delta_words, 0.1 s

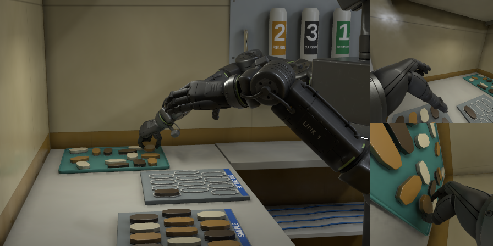R -121 425 1808, 0 82 57, -100 0 -1, 20, tips 12 17 104, 13 62 105, 5 37 60, -8 34 53, -18 33 48. L 17 179 1098, -30 62 73, 94 33 11, 81, tips 13 10 103, 18 -89 104, 3 -89 105, -11 -90 102, -24 -88 86. Base. Camera 1256, 0 19 98, 100 0 0

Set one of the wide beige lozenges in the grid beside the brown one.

R right 5 up 22 near 27 ccw 8 close 15t500509498i501491498m500500498r500500498l501500499 L right 1 B500500500
